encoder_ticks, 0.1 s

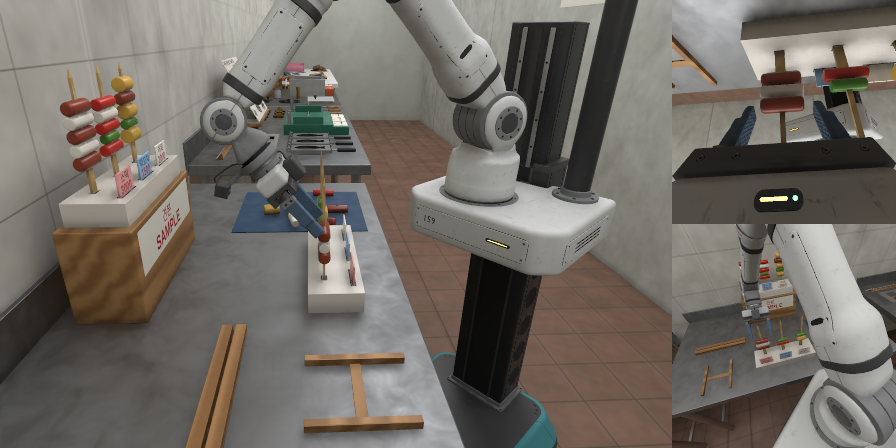R joints 20 37 105 13 76 11, 447 -92 152, -49 42 -77, -64 -77 -1, 74. Torso joints 532. Base. Camera 908 454 451, -63 -67 -39, -73 68 1
2281,2474,3243,2197,2914,2178,74,532,0,0,2048

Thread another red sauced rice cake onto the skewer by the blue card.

2313,2473,3197,2189,2960,2183,74,532,0,0,2048
